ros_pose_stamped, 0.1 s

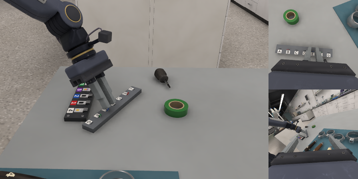R 385 -39 190, 47 86 -19, 79 -50 -36, 110. L 450 405 38, 50 -17 -85, -32 -95 0, 14. Camera 633 -112 383, -19 85 -49, 98 22 0
right_pose: {position: {x: 0.3853, y: -0.0394, z: 0.1905}, orientation: {x: -0.724, y: -0.266, z: -0.476, w: 0.422}}
right_gripper: {position: 0.1100}
left_pose: {position: {x: 0.4498, y: 0.4050, z: 0.0376}, orientation: {x: 0.949, y: -0.158, z: 0.270, w: 0.047}}
left_gripper: {position: 0.0138}

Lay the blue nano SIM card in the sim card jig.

right_pose: {position: {x: 0.3854, y: -0.0395, z: 0.1904}, orientation: {x: -0.724, y: -0.266, z: -0.477, w: 0.422}}
left_pose: {position: {x: 0.4500, y: 0.4048, z: 0.0357}, orientation: {x: 0.948, y: -0.159, z: 0.270, w: 0.047}}
